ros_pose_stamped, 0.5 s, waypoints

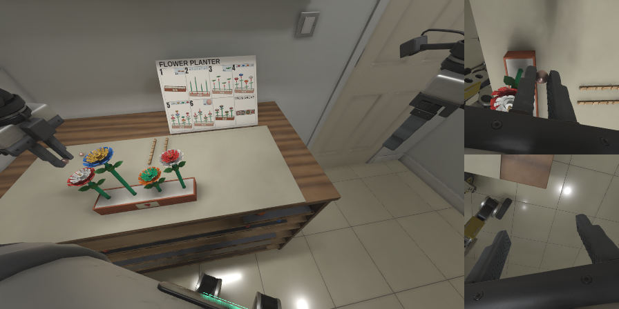R 440 -250 265, 0 0 -100, 76 -65 0, 78. L 249 490 180, 0 1 -100, 99 17 1, 15. Base. Camera 116 20 469, 65 17 -74, 26 -97 0
right_pose: {position: {x: 0.4397, y: -0.2504, z: 0.2653}, orientation: {x: 0.907, y: 0.420, z: 0.001, w: 0.002}}
right_gripper: {position: 0.0784}
left_pose: {position: {x: 0.2492, y: 0.4905, z: 0.1803}, orientation: {x: -0.644, y: -0.765, z: -0.006, w: 0.002}}
left_gripper: {position: 0.0146}
base: {forward: 0.0000, left: 0.0000, turn_left: 0.000}

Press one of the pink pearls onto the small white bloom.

right_pose: {position: {x: 0.4398, y: -0.2505, z: 0.2652}, orientation: {x: 0.907, y: 0.420, z: 0.001, w: 0.002}}
left_pose: {position: {x: 0.2291, y: 0.4249, z: 0.2034}, orientation: {x: -0.645, y: -0.765, z: -0.001, w: 0.002}}
left_gripper: {position: 0.0077}
